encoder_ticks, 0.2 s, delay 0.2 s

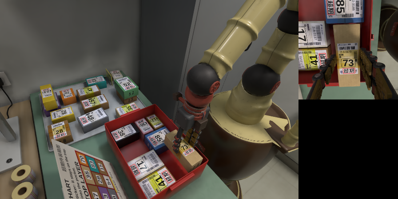R joints -14 -13 35 118 0 40 -89, 393 92 152, 0 0 -100, -97 -23 0, 52. Torso joints 156. Base. Camera 657 395 672, -28 -71 -65, -94 33 5
1887,1898,2447,3385,2048,2508,1037,52,156,0,0,2048

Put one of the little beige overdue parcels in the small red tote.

1886,1945,2501,3382,2048,2408,1038,46,156,0,0,2048
